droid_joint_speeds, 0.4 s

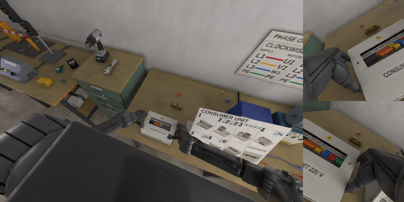R joints 33 33 -93 104 -7 -60 104, 369 -32 848, -1 25 -97, 100 0 -1, 46, tips 8 -1 105, 9 80 105, 5 37 62, -8 33 55, -17 33 49. L joints -13 38 -30 109 7 -41 52, 369 175 849, 0 -26 -97, -100 -2 1, 45, tips 7 0 104, 10 -79 105, 5 -36 61, -8 -34 55, -18 -32 49. Torso joints 898. Base. Head 22 58. Camera 116 27 1553, 49 20 -85, 38 -93 0

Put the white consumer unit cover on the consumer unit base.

[-0.01, -0.02, 0.01, -0.04, -0.01, 0.02, 0.00, 0.38, 0.000, 0.000, 0.000, 0.000, 0.000, 0.000, 0.000, 0.000, 0.000, 0.000, 0.000, 0.000, 0.000, 0.000, 0.000, 0.01, -0.02, -0.01, -0.05, 0.00, 0.03, -0.01, 0.39, 0.000, 0.000, 0.000, 0.000, 0.000, 0.000, 0.000, 0.000, 0.000, 0.000, 0.000, 0.000, 0.000, 0.000, 0.000, 0.000, 0.000, 0.000, 0.000, 0.00, 0.00]
